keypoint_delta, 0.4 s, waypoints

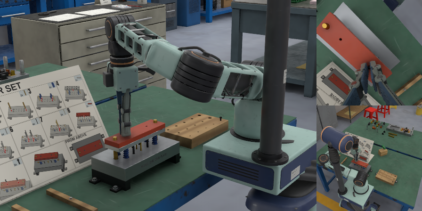R -100 520 1367, 1 100 1, 36 0 -93, 8. Base. Camera 1484, 0 32 95, 100 1 0

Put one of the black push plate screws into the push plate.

R499499500486500504514500498 B499499500
